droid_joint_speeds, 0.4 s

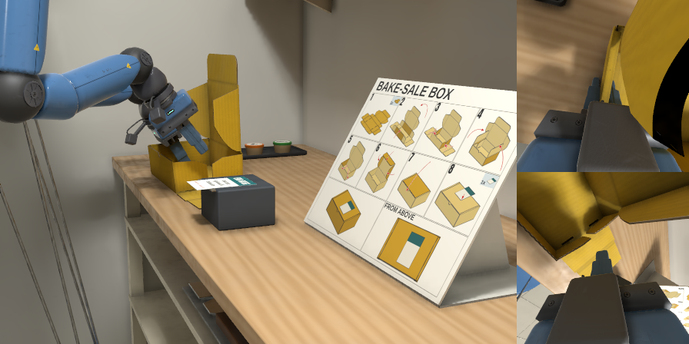R joints -37 -19 122 -25 -74 -33, 400 -84 970, 61 -4 -79, 74 -31 59, 0. L joints -5 -14 106 -4 -62 3, 452 194 886, 50 2 -87, -4 -100 -4, 15. Torso joints 805. Base. Camera -77 -1403 1196, 41 89 -20, 91 -42 -1

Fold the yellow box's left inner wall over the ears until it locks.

[0.30, 0.08, -0.07, 0.25, -0.12, 0.37, 1.00, 0.33, 0.27, -0.23, 0.19, -0.01, -0.38, 0.88, 0.000, -0.001, 0.000, 0.001]
